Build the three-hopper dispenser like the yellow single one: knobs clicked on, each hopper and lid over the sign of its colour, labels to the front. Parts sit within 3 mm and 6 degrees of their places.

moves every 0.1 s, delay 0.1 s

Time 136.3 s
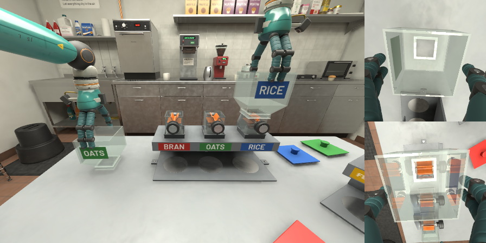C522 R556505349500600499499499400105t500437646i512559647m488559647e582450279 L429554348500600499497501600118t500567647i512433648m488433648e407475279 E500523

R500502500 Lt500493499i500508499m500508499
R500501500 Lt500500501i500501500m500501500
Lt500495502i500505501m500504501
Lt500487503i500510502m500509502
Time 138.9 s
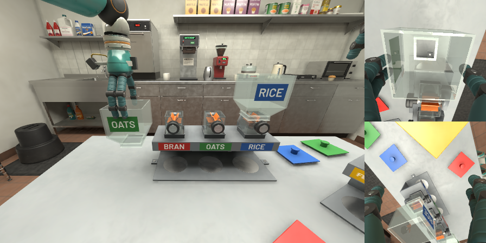C522 R595492318500600499456499410126t500425646i512574647m488574647e619440247 L458528343500600499497501600105t500563646i512441647m488441647e416461282 E500523

R544501463500513500500
R544505462499513500500 L500500500
R542508462499513500500
R540514462500513500500
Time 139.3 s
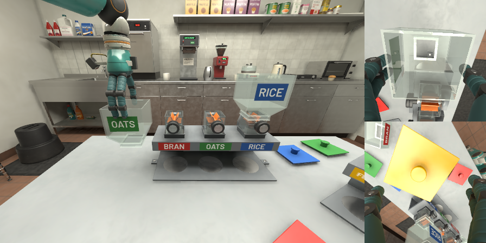C522 R614492301500600499439500421126t500425646i512574647m488574647e630442228 L458528343500600500497500600105t500563646i512441647m488441647e416461282 E500523

R537520461500513500500
R533526461499513500500
R529530462500513499500
R526534463500513499500
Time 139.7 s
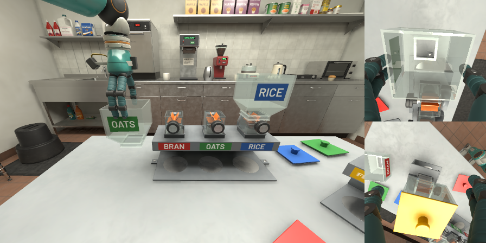C522 R631501284500600499425499434126t500425646i512574647m488574647e634446210 L458528343500600500497500600105t500563646i512441647m488441647e416461282 E500523

R524536463500513500500
R523538463500513500500e499508468
R522538463500513500500
R520538464500513500500
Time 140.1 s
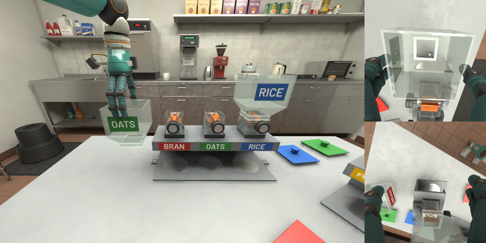C522 R642517268500600499413500451126t500425646i512574647m488574647e635449194 L458528343500600500497500600105t500563646i512441647m488441647e416461282 E500523

R520538464500513500500
R518535468500511500500
R515530473500510500500e498503488
R512525478500508500500
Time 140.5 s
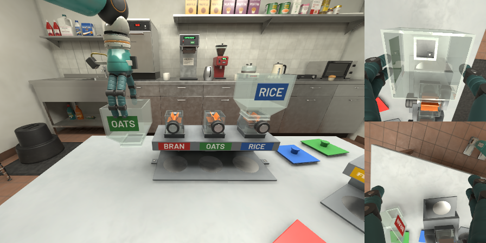C522 R650533253499600500405499468126t500425646i512574647m488574647e633449185 L458528343500600500497500600105t500563646i512441647m488441647e416461282 E500523

R509519484500506499500
R505512489500504499500
R502505496
hold
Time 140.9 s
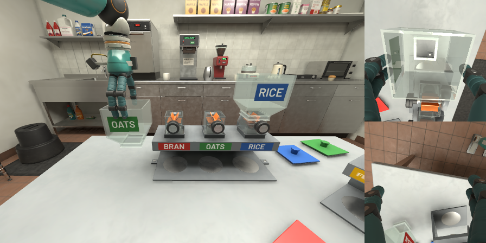C522 R654542245500600500403500478126t500425646i512574647m488574647e632450182 L458528343500600499497501600105t500563646i512441647m488441647e416461282 E500523

hold
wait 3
R500499500
hold
hold
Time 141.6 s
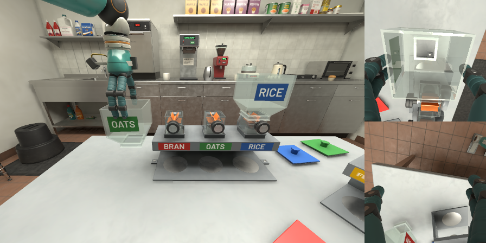C522 R655542245500600500402500478126t500425646i512574647m488574647e632450182 L458528343500600500497500600105t500563646i512441647m488441647e416461282 E500523

hold
B501498502
B503494506
B507489513
R501501501 B510483520
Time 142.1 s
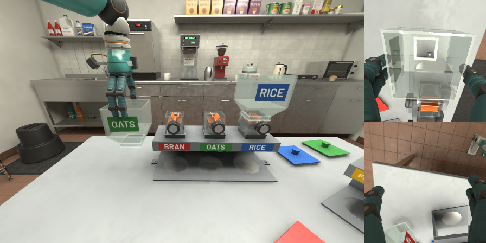C522 R655542245500600500402500478126t500425646i512574647m488574647e633450182 L458528343500600500497500600105t500563646i512441647m488441647e417461282 E500523

B514477526
B516473530
B518470534
B520467537
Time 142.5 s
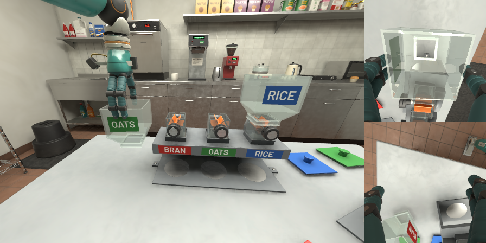C522 R654542245500600500402500478126t500425646i512574647m488574647e633450182 L458528343500600500497500600105t500563646i512441647m488441647e417461282 E500523

B521466539
B522466540
B521467539
B520468536
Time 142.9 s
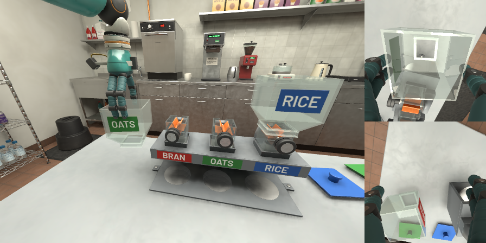C522 R654542245500600500402500478126t500425646i512574647m488574647e632450182 L458528343500600500497500600105t500563646i512441647m488441647e416461282 E500523

B517471533
B515475529
B512480524
B509485517
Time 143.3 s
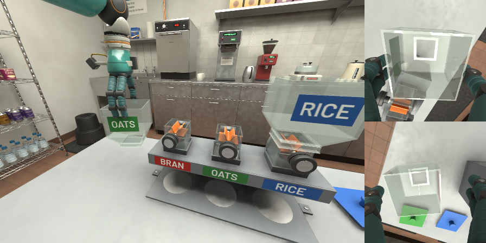C522 R654542245500600500402500478126t500425646i512574647m488574647e632450182 L458528343500600500497500600105t500563646i512441647m488441647e416461282 E500523

B506491511
hold
hold
hold
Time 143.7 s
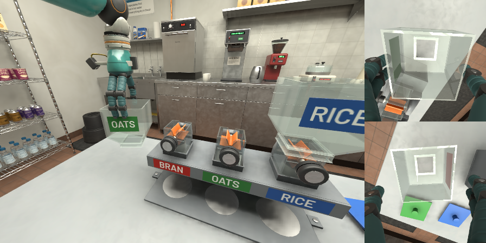C522 R654542245500600500402500478126t500425646i512574647m488574647e632450182 L458528343500600499497501600105t500563646i512441647m488441647e416461282 E500523

L507485497500502500500
L516472494500504500500
L524460490501506500500
L528455487500508500500
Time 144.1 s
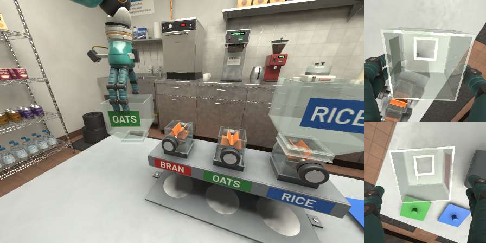C522 R654542245500600500402500478126t500425646i512574647m488574647e632450182 L461522342500600500500500600105t500563646i512441647m488441647e417458282 E500523

L535453485500509500500
L540458483500508500500
L546467480499508500500
L551477478499508500500
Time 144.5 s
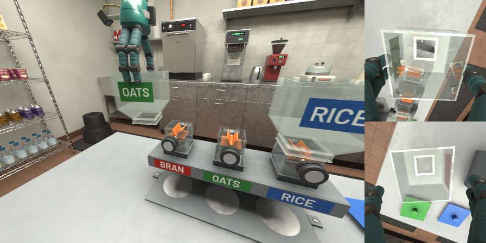C522 R654542245500600500402500478126t500425646i512574647m488574647e633450182 L476503336500600500512500599105t500563646i512441647m488441647e425448281 E500523

L555487477500507500500
L556493477500507500500
L556499477500507499500
L554502477500506499500
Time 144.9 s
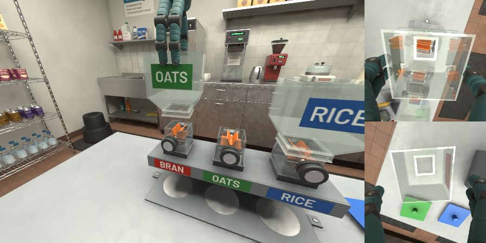C522 R654542245500600500402500478126t500425646i512574647m488574647e632450182 L499496326499600500524500597105t500563646i512441647m488441647e440444282 E500523

L548505480500505500500
L541507483500505500500
L530508488500504499500
L521506491500503499500
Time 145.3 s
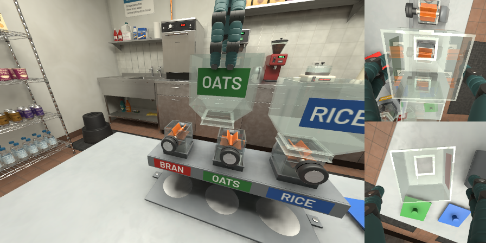C522 R654542245500600500402500478126t500425646i512574647m488574647e632450182 L521498317500600499532501595105t500563646i512441647m488441647e456445280 E500523

L511504495
hold
hold
hold
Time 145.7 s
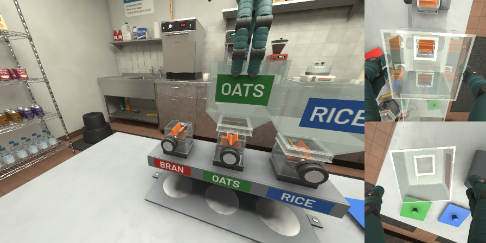C522 R654542245500600500402500478126t500425646i512574647m488574647e632450182 L527500314500600500534500594105t500563646i512441647m488441647e460446280 E500523

hold
L500499501
L499499501
L499499501
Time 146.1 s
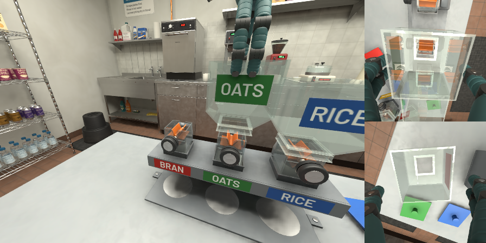C522 R654542245500600500402500478126t500425646i512574647m488574647e632450182 L527500315500600499534500594105t500563646i512441647m488441647e460446280 E500523

hold
L500499500
hold
L501502499
L502509499501500501500
